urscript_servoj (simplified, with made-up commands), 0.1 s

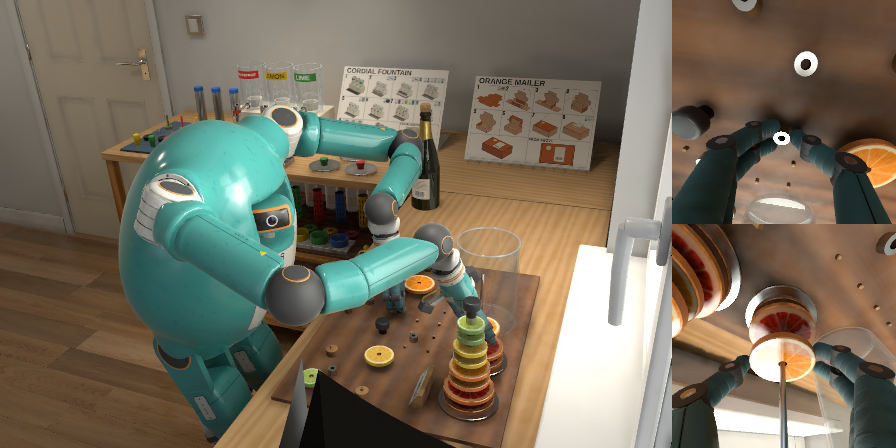R joints 84 43 -69 90 -110 64 116, 575 -34 96, 33 28 -90, -65 76 0, 67, tips 0 -44 145, 12 39 147, -12 40 147. L joints 74 51 -74 125 61 -83 4, 373 99 29, 17 -5 -98, -5 100 -6, 11, tips 0 15 146, 12 -12 147, -12 -15 147. Torso joints 467. Base. Camera 743 -1146 880, -34 83 -44, 93 35 -6
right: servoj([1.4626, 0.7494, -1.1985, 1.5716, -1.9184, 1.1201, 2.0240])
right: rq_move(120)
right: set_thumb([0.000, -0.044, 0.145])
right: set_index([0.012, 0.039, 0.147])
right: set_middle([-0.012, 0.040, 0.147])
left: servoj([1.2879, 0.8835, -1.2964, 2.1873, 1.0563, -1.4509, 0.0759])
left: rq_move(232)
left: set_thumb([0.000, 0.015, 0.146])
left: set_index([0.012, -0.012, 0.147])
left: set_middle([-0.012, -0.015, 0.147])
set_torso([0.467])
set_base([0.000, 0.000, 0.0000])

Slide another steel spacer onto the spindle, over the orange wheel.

right: servoj([1.4373, 0.7365, -1.2099, 1.5578, -1.9439, 1.0954, 2.0222])
right: rq_move(127)
right: set_thumb([0.000, -0.043, 0.145])
right: set_index([0.012, 0.038, 0.147])
right: set_middle([-0.012, 0.039, 0.147])
left: servoj([1.2870, 0.8835, -1.2980, 2.1866, 1.0542, -1.4508, 0.0756])
left: rq_move(255)
left: set_thumb([0.000, 0.010, 0.145])
left: set_index([0.012, -0.011, 0.146])
left: set_middle([-0.012, -0.011, 0.146])
